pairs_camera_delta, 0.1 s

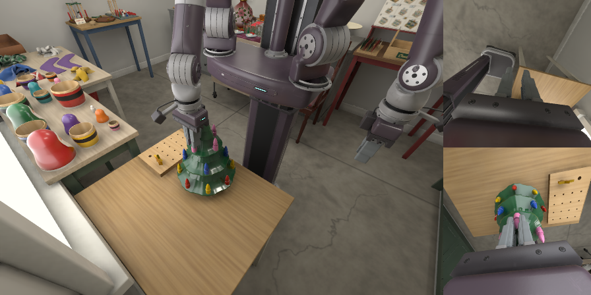R -87 -19 609, -1 71 70, -78 -45 44, 12. L 377 17 528, -2 70 71, -57 58 -59, 22. Base. Camera 1429, 1 -71 -70

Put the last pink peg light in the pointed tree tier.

R: position x=+1 y=+3 z=+3 rotation rx=+0.1 ry=+0.0 rz=+0.0 grip=+15 | L: position x=+0 y=+0 z=+0 | base forward=+0 left=+0 turn_left=+0.0
